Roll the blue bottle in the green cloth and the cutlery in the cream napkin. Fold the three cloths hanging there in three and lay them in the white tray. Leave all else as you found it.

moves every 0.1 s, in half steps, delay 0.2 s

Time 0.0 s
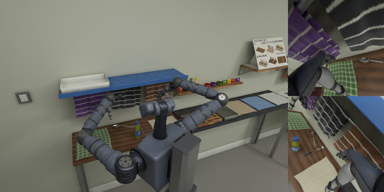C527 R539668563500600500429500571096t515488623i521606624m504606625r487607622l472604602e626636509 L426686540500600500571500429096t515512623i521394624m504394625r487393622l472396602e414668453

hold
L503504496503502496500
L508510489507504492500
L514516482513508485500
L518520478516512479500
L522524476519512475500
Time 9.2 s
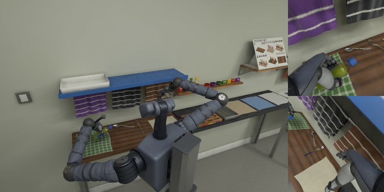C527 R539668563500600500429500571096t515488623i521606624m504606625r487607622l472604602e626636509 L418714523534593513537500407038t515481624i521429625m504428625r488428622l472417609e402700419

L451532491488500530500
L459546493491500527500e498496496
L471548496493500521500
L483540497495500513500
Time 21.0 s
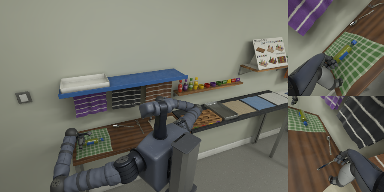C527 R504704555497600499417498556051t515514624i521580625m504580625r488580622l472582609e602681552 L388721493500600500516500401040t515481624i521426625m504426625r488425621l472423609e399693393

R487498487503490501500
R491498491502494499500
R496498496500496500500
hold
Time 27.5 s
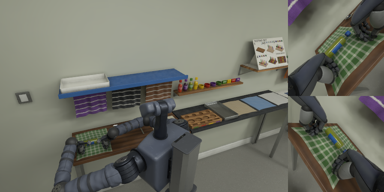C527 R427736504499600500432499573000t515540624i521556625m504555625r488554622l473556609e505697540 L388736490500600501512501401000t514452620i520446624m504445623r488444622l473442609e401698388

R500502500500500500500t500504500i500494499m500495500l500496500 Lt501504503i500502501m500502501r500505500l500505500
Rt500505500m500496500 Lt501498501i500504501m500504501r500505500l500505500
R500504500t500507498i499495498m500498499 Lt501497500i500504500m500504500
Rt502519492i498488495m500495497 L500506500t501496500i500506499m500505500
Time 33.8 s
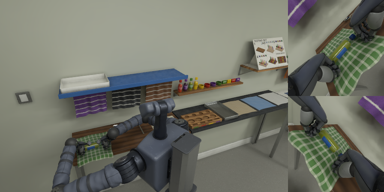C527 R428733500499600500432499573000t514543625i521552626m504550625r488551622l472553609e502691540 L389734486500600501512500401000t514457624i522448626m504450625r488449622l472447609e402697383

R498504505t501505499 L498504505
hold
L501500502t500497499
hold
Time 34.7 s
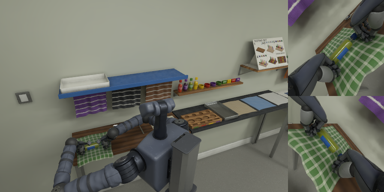C527 R427735503499600500432499573000t514543624i522552626m504550625r488551622l472553609e503691541 L388735488500600501512501401000t514457624i522448626m504450625r488449622l472447609e402698386

Rt500487500i499514500l501510500 Li499488499m500487500
Ri499506499m500506499r500507500l500508500 Lt500507500m501491500r500493500l500492500
Rt501498500i499501498 Lm501495500
Lt501500501
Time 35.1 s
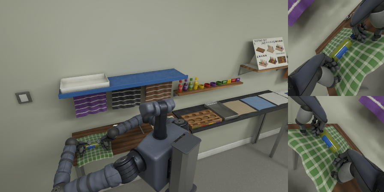C527 R427735503499600500432499573023t514528624i522567627m504565625r488565622l473566609e503691541 L388735488500600501512501401022t514473624i522437625m504435625r488435622l472435609e402698386

Lt501499501i499500500
Li500501500
hold
Lm500501500
hold
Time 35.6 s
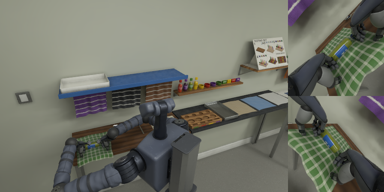C527 R427735503499600500432499573026t515526624i521567625m504567625r488568622l472570609e503691541 L388735488500600501512501401028t515474625i521432626m504430625r488433622l472430609e402698386

hold
R500498500 L502498499m499501501
R500488500e500482500 L502488499m499501500e500484500
R500472500e500466500 L500470500m500501500e500468500
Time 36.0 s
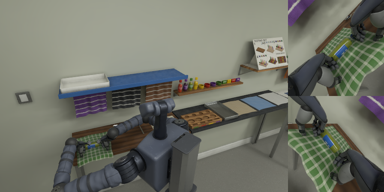C527 R427735503499600500432499573026t515526624i521567625m504567625r488568622l472570609e503691541 L388735488500600501512501401027t515474625i521433626m504431625r488433622l472430609e402698386

R502456499e500456500 L500454500e500456500
R502450499e500452500 L502448499e498454501
R500446500e498452501 L500446500e498454501
R500456500e500458500 L500456500e498458501
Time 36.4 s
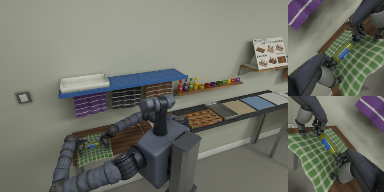C527 R427727502499600500432499573026t515526624i521567625m504567625r488568622l472570609e503685541 L388727488500600501512501401027t515474625i521433626m504432625r488433622l472430609e402692386

R500464500e500462500 L500466500e500462500
R500474500e502468499 L500474500e502466499
Re502482499 Le502480499
hold
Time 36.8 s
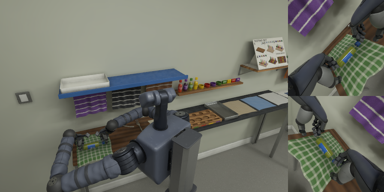C527 R427718502499600500432499573026t515526624i521567625m504567625r488568622l472570609e503675541 L388718488500600501512501401027t515474625i521433626m504432625r488433622l472430609e401683386

hold
R500498500
hold
hold
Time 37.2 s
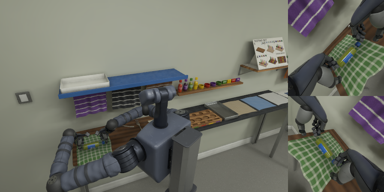C527 R427718503499600500432499573026t515526624i521567625m504567625r488568622l472570609e503673541 L388718488500600501512501401027t515474625i521433626m504432625r488433622l472430609e402680386

B500500504
B500500510
B500500517
B501500524
B501500531
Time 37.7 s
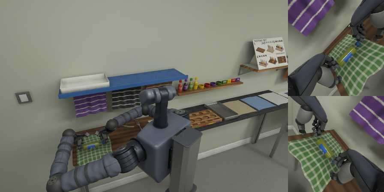C527 R427717501499600500431499572026t515526624i521567625m504567625r488568622l472570609e502673540 L388718486500600501513501401027t515474625i521433626m504432625r488433622l472430609e402680384

R499500498 L499500498 B501500537
B501500542
B501500548
L501500497 B501500553
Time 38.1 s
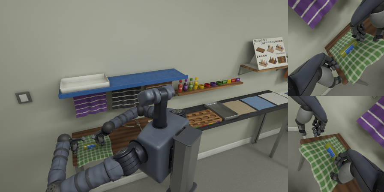C527 R420718492499600500425499566026t515526624i521567625m504567625r488568622l472570609e492673537 L383718473500600501522501402027t515474625i521433626m504432625r488433622l472430609e407680373

B501500558
R499498498 B501500563
B502500567
B502500571
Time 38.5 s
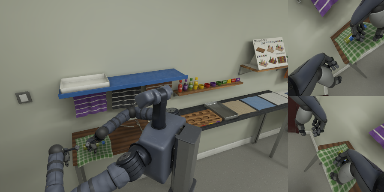C527 R411718474499600500415499553026t515526624i521567625m504567625r488568622l472570609e475673530 L377718449500600501537501407027t515474625i521433626m504432625r488433622l472430609e417680354

B502500574
R502500499 B502500577
L501498497 B502500580
B501500582
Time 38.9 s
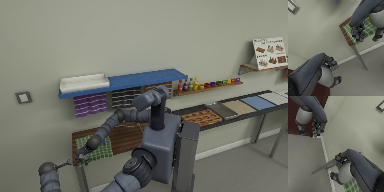C527 R404717447499600500406500533026t515526624i521567625m504567625r488568622l472570609e454673516 L376718416500600501556501417027t515474625i521433626m504432625r488433622l472430609e435680332

B502500583
B502500584
B502500584
R500500500 B502500584
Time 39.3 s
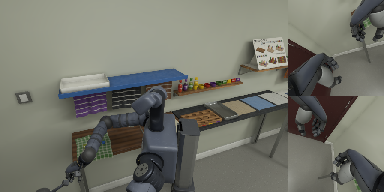C527 R403717416499600500400499509026t515526624i521567625m504567625r488568622l472570609e434673495 L384718379500600501575501433027t515474625i521433626m504432625r488433622l472430609e462680311

B502500583
B502500582
B502500580
B502500578
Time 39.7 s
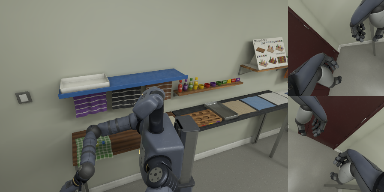C527 R410717384499600500401499484026t515526624i521567625m504567625r488568622l472570609e420673468 L401718344499600500589501455027t515474625i521433626m504432625r488433622l472430609e493680298

B502500575
B501500572
B501500568
B502500563
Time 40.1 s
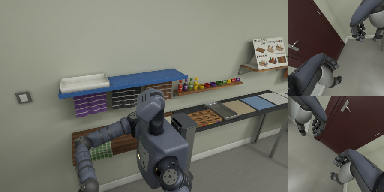C527 R424717357500600500408499461026t515526624i521567625m504567625r488568622l472570609e414673441 L424718315499600500597501477027t515474625i521433626m504432625r488433622l472430609e525680293

L499498503 B502500558
R496500502 B501500553
B501500548
B501500542
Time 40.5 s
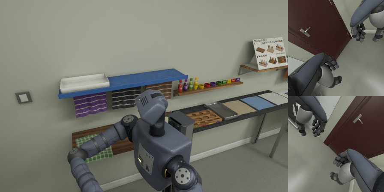C527 R439717338500600500417499444026t515526624i521567625m504567625r488568622l472570609e413673419 L448718297499600500600501497027t515474625i521433626m504432625r488433622l472430609e551680295

L498500501 B501500537
B501500530
B501500524
R499500503 B500500517
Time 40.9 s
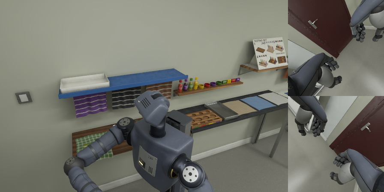C527 R452717327500600500426499433026t515526624i521567625m504567625r488568622l472570609e415673404 L466718288499600500600501510027t515474625i521433626m504432625r488433622l472430609e568680299

R497500504 L497498504 B500500511
hold
B506500500
B515500499
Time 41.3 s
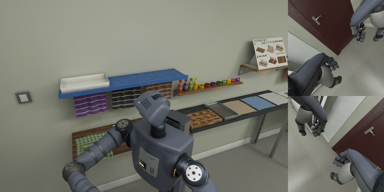C527 R457717323500600500429499429026t515526624i521567625m504567625r488568622l472570609e416673397 L473718285499600500599501515027t515474625i521433626m504432625r488433622l472430609e575680302

B526500500
B536500501
B546500501
B553500501
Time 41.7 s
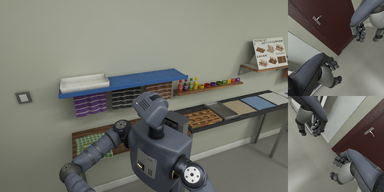C527 R454717319499600499430499429026t515526624i521567625m504567625r488568622l472570609e412673393 L470717281499600500599501515027t515474625i521433626m504432625r488433622l472430609e571680297

B559500501
R499500498 B563500500
B566500500
B566500500
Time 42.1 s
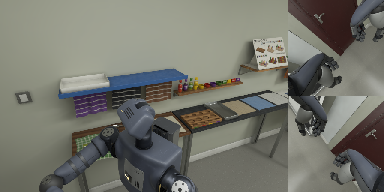C527 R438717302500600499430499429026t515526624i521567625m504567625r488568622l472570609e397673376 L455717264499600500599501516027t515474625i521433626m504432625r488433622l472430609e556680281

B565500501
B562500501
B558500501
B551500500
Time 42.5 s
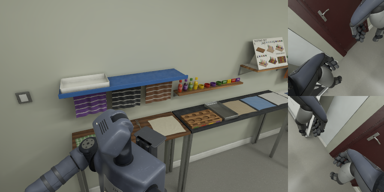C527 R419718281500600500430499429026t515526624i521567625m504567625r488568622l472570609e377673355 L435718242499600500599501516027t515474625i521433626m504432625r488433622l472430609e536680260

B543500500
B534500500
B524500500
B513500500
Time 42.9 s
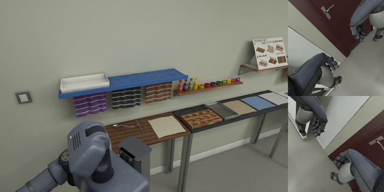C527 R403718263500600500430500429026t515526624i521567625m504567625r488568622l472570609e362673338 L419718225500600500599500516027t515474625i521433626m504432625r488433622l472430609e521680243

B504500499
B500500495
B499500489
B500500483
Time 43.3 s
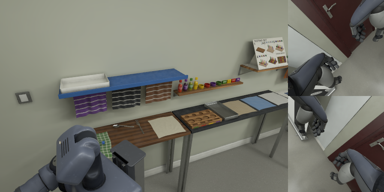C527 R398718258500600500430500429026t515526624i521567625m504567625r488568622l472570609e357673333 L415718220500600500599500516027t515474625i521433626m504432625r488433622l472430609e516680238

B501500478
L496502500 B501500473
R498500501 L498500501 B501500468
B501500463
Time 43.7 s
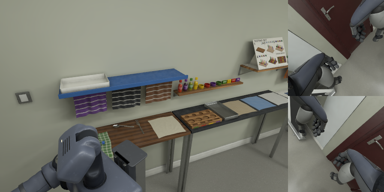C527 R394717262500600499427499432026t515526624i521567625m504567625r488568622l472570609e356673338 L409717223499600500599501511027t515474625i521433626m504432625r488433622l472430609e511680236

R499500503 B501500458
L498500501 B501500453
B501500449
B501500444
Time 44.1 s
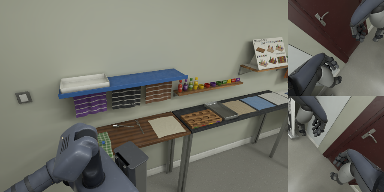C527 R383717270500600499420499440026t515526624i521567625m504567625r488568622l472570609e353673350 L393718230499600500600501500027t515474625i521433626m504432625r488433622l472430609e496680232

R499498503 B502500440
L499498503 B502500436
B502500433
B502500430
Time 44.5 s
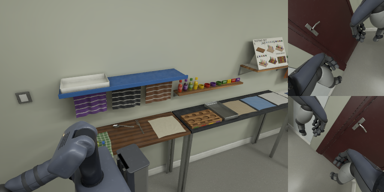C527 R367717286499600500411499455026t515526624i521567625m504567625r488568622l472570609e352673369 L370718244499600500599501484027t515474625i521433626m504432625r488433622l472430609e472680228

B502500427
B502500424
B502500421
L499500503 B502500419
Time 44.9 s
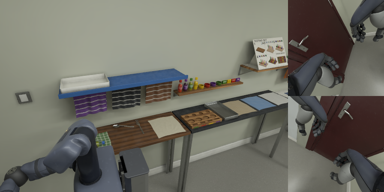C527 R352717308500600500403499475026t515526624i521567625m504567625r488568622l472570609e354673393 L346718267499600500593501463027t515474625i521433626m504432625r488433622l472430609e442680230

B502500418
R501500502 B502500417
B502500415
B502500414
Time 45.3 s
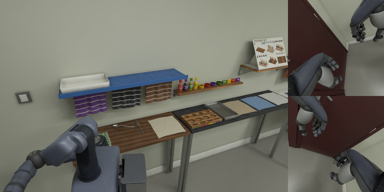C527 R341717338499600500400499499026t515526624i521567625m504567625r488568622l472570609e364673419 L325718299500600501581501441027t515474625i521433626m504432625r488433622l472430609e409681240

B502500414
B502500415
B502500415
B503500416
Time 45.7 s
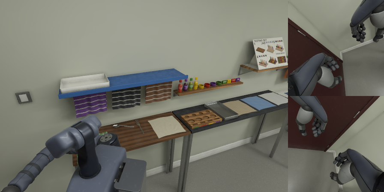C527 R337717371499600500403499525026t515526624i521567625m504567625r488568622l472570609e381673444 L312718338500600501563501423027t515474625i521433626m504432625r488433622l472430609e378681258

B503500417
L500500500 B502500419
B502500420
B502500423
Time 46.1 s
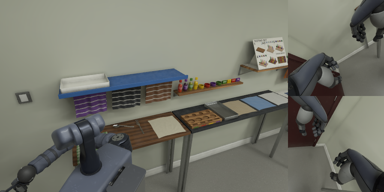C527 R341717399499600500411499546026t515526624i521567625m504567625r488568622l472570609e403673463 L309718373500600501544501410027t515474625i521433626m504432625r488433622l472430609e353680284

B502500426
B502500429
B502500431
B502500435
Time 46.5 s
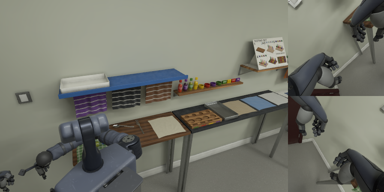C527 R354717431499600500426499568026t515526624i521567625m504567625r488568622l472570609e427673474 L316718414500600501519501402027t515474625i521433626m504432625r488433622l472430609e336681313

B502500439
B501500444
R499500498 L499500498 B501500448
B501500452
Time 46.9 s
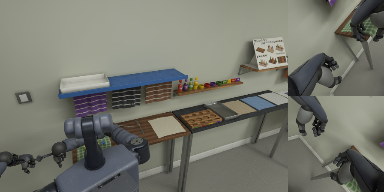C527 R369717452499600500442499581026t515526624i521567625m504567625r488568622l472570609e449673480 L328718443500600501499501400027t515474625i521433626m504432625r488433622l472430609e328681339

B502500457
L499500498 B501500462
B501500467
R499498498 B501500472
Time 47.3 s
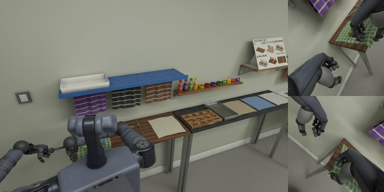C527 R381717464499600500453499588026t515526624i521567625m504567625r488568622l472570609e465673481 L339718460500600501485501401027t515474625i521433626m504432625r488433622l472430609e325681360

B501500478
B500500483
R497500499 L499498498 B500500488
L498498496 B500500494
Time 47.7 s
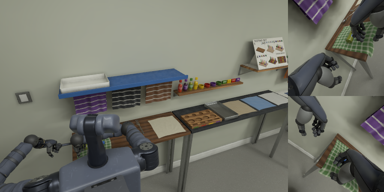C527 R391717472500600500462499593026t515526624i521567625m504567625r488568622l472570609e475673480 L349718472500600501475501403027t515474625i521433626m504432625r488433622l472430609e325680372

hold
hold
hold
R502500499
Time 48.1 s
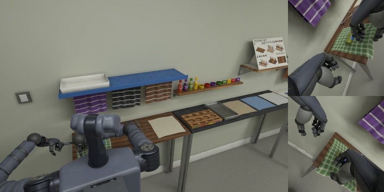C527 R393717473500600500464499593026t515526624i521567625m504567625r488568622l472570609e478673480 L351718475500600501473501404027t515474625i521433626m504432625r488433622l472430609e325680375

hold
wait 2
R514500502505498502500t500499500i500501500m500501500r500501500l500501500 L513500494506496499500t500501500i500499500m500499500r500499500l501499500
R530502503512496505500t500497500i500503500m500503500r500503500l500503500 L526502489513490500500t500503500i500497500m500497500r500497500l501497500
R548504503518494509500 L539504483520484499500r500497500l500497500
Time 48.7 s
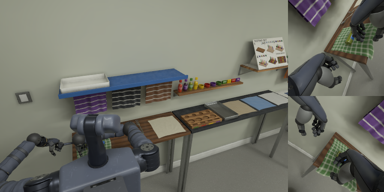C527 R393717473500600501464499593026t515526624i521567625m504567625r488568622l472570609e477673480 L351718474500600501473501404027t515474625i521433626m504432625r488433622l472430609e325680375

R557506503523494511500t500496500i500504500m500504500r500504500l501504500 L550506480526482498500t500503500i500497500r500497500l500497500
R558508505524492513500 L552508479526482498500t500503500i500497500m500498500r500497500l500497500
R555510507524492513500t500497500i500503500m500504500r500504500l500503500e557498512 L550510480526480498500i500497500m500497500r500497500
R553512507525494510500e554502509 L549512482528480497500t500503500i500497500m500497500r500497500l500497500
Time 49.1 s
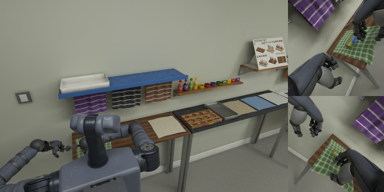C527 R402718474493599513461485591032t515523624i521571625m504570625r488571622l472573609e487675483 L359718472500599515484515402032t515477625i521430626m504430625r487429622l472427609e324682367

R550510507525492510500t500496500i500503500m500503500r500504500l500503500e552504506 L548512483528482497500m500497500r500497500
R549512505523492511500m500502500r500502500e550506502 L544512485528480497500t500503500i500497500m500497500r500497500l500497500
R547514506524492513500t500496500i500504500m500503500r500503500l500504500 L541512489528480497500t500503500
R543516506524492513500 L539512490529484499500t500504500i500497500m500497500r500497500l500497500
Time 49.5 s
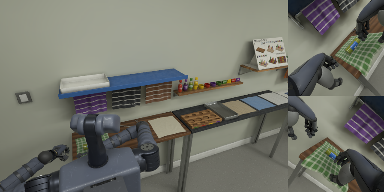C527 R413720476484594531458465584039t515520624i521574625m504574625r487575622l472576609e499675484 L370721468498594535498535406039t515480625i521426626m504426625r487426622l473424609e327689360

R541516507525494514500t500497500i500503500m500503500r500503500l500503500 L538514490530488501500l500497500
R541516507526494516500e544514494 L538516490530494503500t501503500i500497500m500497500r500497500l500497500
R542518508527492518500t500497500i500503500m500503500r500503500l500503500e543512492 L535518489532498506500t501503500i500497500m500497500r500497500l500497500
R540520509527492518500e544518490 L535520489534498506500t500503500i500497500m500497500r500497500l500497500
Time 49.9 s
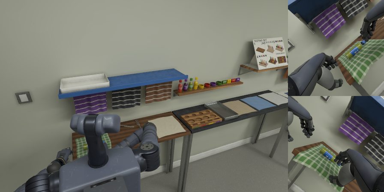C527 R422723478472584547458446573046t515516624i521578625m504578625r487578622l472580610e510678484 L378723466495584554509554416046t514483625i521423626m504423625r487422622l473420610e335703355

R538522508527494518500t500496500i500503500m500503500r500503500l500503500e548532483 L534520492534498506500t500503500i500497500m500497500r500497500l500497500
R535522507527492518500e553540476 L530522494534500506500t500503500i500497500r500497500l500497500e571552458
R532524506529492519500t501497500i500503500m500503500r500503500l500503500e551544473 L529524495534500506500t500503500i500497500m500497500r500497500l500497500e574546461
R527526505529492519500e541544471 L525526497531498505500t500503500i499497500
